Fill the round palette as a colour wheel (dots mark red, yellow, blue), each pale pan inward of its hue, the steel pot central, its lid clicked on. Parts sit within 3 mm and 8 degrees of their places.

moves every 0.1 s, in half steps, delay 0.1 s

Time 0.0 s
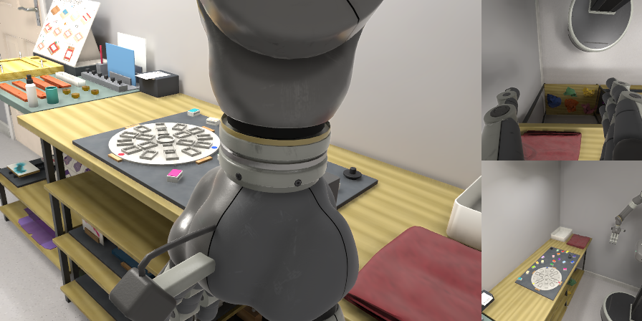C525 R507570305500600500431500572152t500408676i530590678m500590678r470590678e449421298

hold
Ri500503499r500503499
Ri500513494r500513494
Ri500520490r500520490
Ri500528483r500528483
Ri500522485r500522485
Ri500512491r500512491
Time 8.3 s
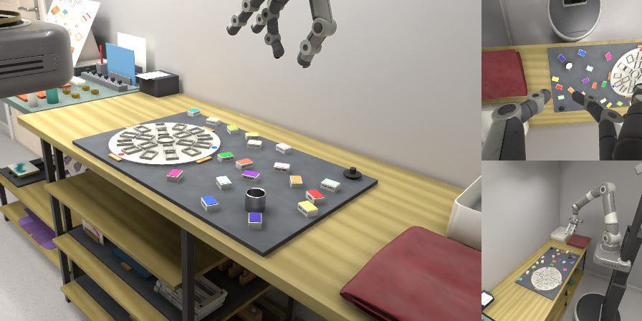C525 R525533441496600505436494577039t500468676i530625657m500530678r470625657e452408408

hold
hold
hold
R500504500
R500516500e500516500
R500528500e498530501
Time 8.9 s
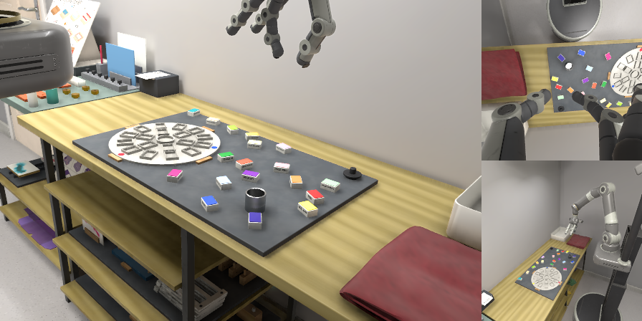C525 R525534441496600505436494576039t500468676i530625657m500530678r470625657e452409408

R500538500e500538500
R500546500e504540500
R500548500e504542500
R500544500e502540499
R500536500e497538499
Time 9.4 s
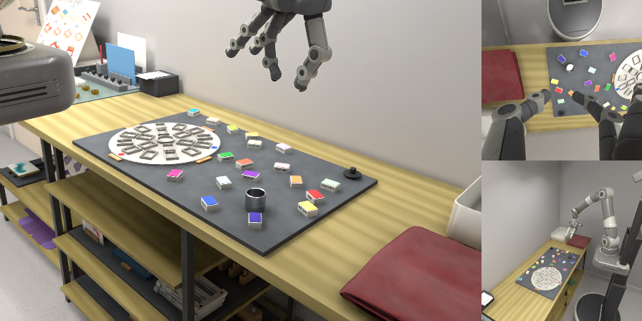C525 R525546441496600504436494576039t500468676i530625657m500530678r470625657e453421408

R500536500e497538499
R500538500e498540501
R500540500e500540500
R500538500e500540500
R500538500e500540500
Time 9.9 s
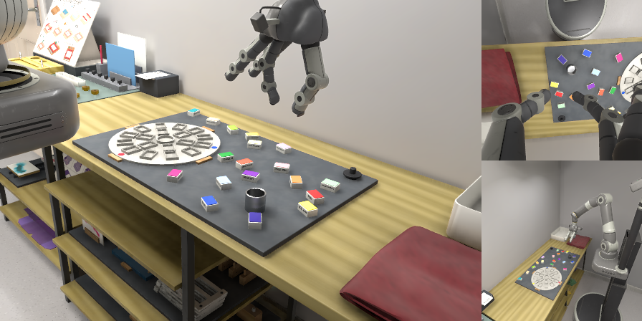C525 R525557441496600504436494576039t500468676i530625657m500530678r470625657e453432408

R500540500e500540500
R500540500e500540500
R500540500e500540500
R500538500e498540501
R500534500e496540500
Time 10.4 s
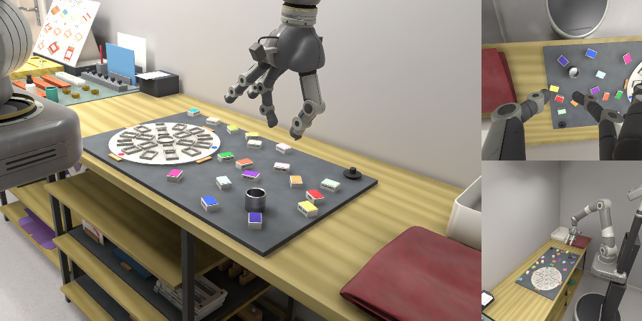C525 R525568441496600504436494576039t500468676i530625657m500530678r470625657e453443408

R500526500e493536499
R500514500e496520500
hold
hold
hold
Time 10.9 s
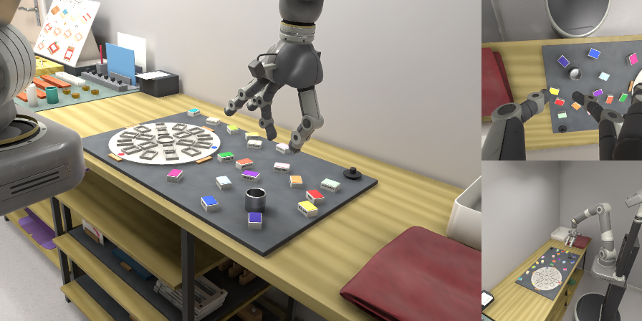C525 R525573441496600505436494576039t500468676i530625657m500530678r470625657e452448408

hold
hold
B503500500
B511500500
B518500500
R502502504 B515500500
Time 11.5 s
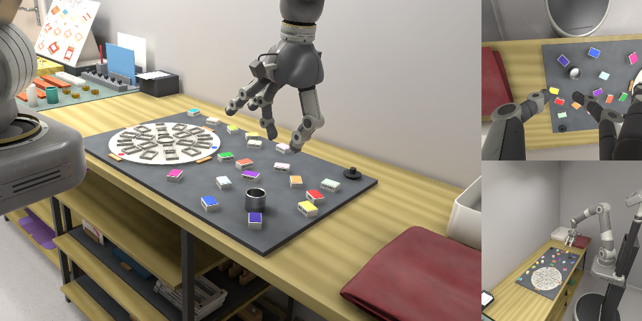C525 R527573443497600505436494576039t500468676i530625657m500530678r470625657e454448411

hold
hold
hold
hold
hold
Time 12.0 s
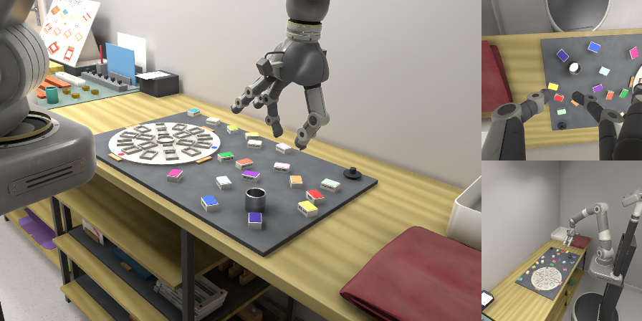C525 R529573445496600505436494576039t500468676i530625657m500530678r470625657e455448412

hold
R495508509500508500500
R494518520500516500500
R490526531498524501500
R485532540500530500500
